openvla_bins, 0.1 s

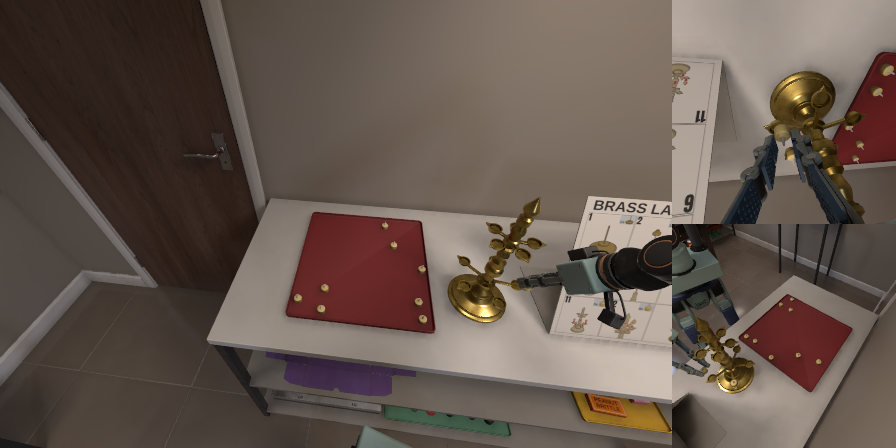R 467 136 680, -12 28 95, -97 15 -17, 21. Camera 727, 0 -71 -70

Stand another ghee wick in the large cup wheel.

129 127 134 128 128 128 38
